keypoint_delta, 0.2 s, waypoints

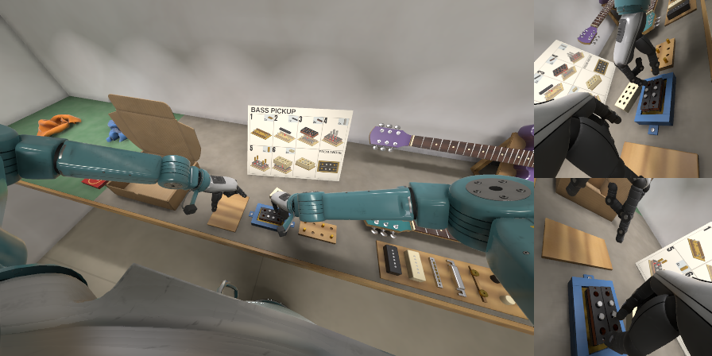R 44 567 306, 0 100 0, -49 0 87, 10, tips 15 29 124, 15 65 125, 7 43 73. L -127 521 327, 0 100 1, -87 0 -49, 68, tips 15 10 124, 15 -103 125, 6 -43 74. Base. Head 16 50. Camera 1455, 0 77 64, 100 0 0

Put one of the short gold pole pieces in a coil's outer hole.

R546501498502500495497500503t500499500i500501500m500500501 L501500500495500498503500503t500499500i500500500m500500500 E499500
